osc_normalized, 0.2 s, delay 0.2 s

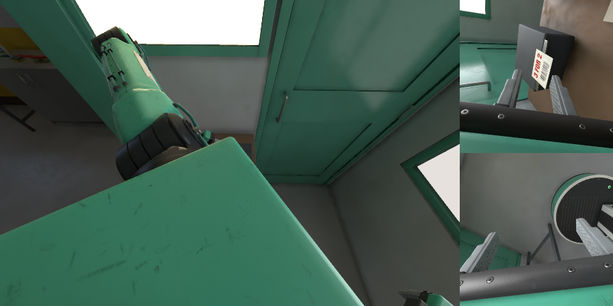R 430 -253 179, 0 0 -100, -98 -17 1, 110. L 309 531 115, 73 -45 -52, -44 27 -86, 41. Base. Head 60 54. Camera 90 65 784, 29 50 -81, 87 -50 0

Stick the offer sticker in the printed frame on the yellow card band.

[0.000, 0.000, 0.000, 0.000, 0.000, 0.000, -1.00, -0.001, 0.002, -0.007, 0.000, 0.000, 0.000, 0.26, 0.000, 0.000, 0.000, 0.000, 0.000]
